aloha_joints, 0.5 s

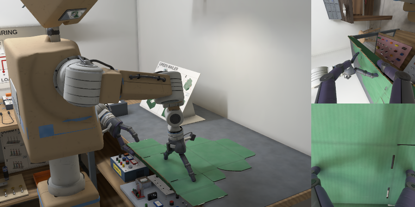R joints 80 -10 -117 54 -62 1 -113, 424 -51 -3, 9 -1 -100, 2 -100 1, 126, tips 0 -101 126, 0 103 128. L joints 44 54 -99 124 5 -15 36, 287 64 91, 33 -82 -46, -5 47 -88, 64, tips 0 43 146, 0 -38 147. Torso joints 580. Base. Camera -185 -1086 659, 42 85 -30, 89 -45 -2
[0.763, 0.937, -1.733, 2.164, 0.083, -0.256, 0.620, 0.51, 0.000, 0.043, 0.146, 0.000, -0.038, 0.147, 1.390, -0.181, -2.034, 0.944, -1.085, 0.009, -1.973, 1.00, 0.000, -0.101, 0.126, 0.000, 0.103, 0.128, 0.580, 0.000, 0.000, 0.000]

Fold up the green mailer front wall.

[1.067, 0.828, -1.714, 2.023, -0.275, -0.188, 0.844, 0.43, 0.000, 0.033, 0.145, 0.000, -0.038, 0.147, 1.375, -0.216, -2.059, 0.900, -1.099, 0.010, -1.975, 1.00, 0.000, -0.101, 0.126, 0.000, 0.102, 0.128, 0.580, 0.000, 0.000, 0.000]
